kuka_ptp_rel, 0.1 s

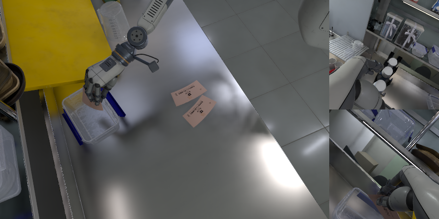R joints -34 72 15 80 147 9 -68, 438 -596 159, 50 -25 -83, 76 -33 56, 0, tips 15 39 126, 21 53 126, 3 51 127, -13 47 122, -28 49 109. L joints 67 27 -21 86 76 -81 54, 540 56 464, -9 -84 -54, -100 9 3, 96, tips 15 12 123, 21 -106 124, 4 -106 125, -13 -107 122, -28 -104 102. Torso joints 742. Camera 696 -215 838, -39 -23 -89, -38 92 -7

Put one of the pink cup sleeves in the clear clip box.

R: PTP_REL {A1 6.90, A2 1.81, A3 -9.05, A4 -0.78, A5 2.34, A6 3.63, A7 -0.78}
